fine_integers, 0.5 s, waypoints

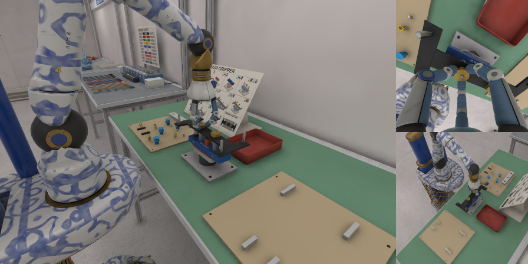R 449 -25 991, 0 0 -100, -4 -100 0, 22, tips 0 -19 146, 17 7 146, -18 10 147. Base. Camera 92 -544 1269, 49 75 -44, 83 -56 -1
44916,-2495,99099,-31392,690,55,2218,0,-1866,14623,1696,715,14597,-1779,959,14676,0,0,0

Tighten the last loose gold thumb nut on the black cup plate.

44718,-2623,99254,-31358,1615,58,802,50,-1284,14333,656,647,14197,-978,141,14225,44,-17,0
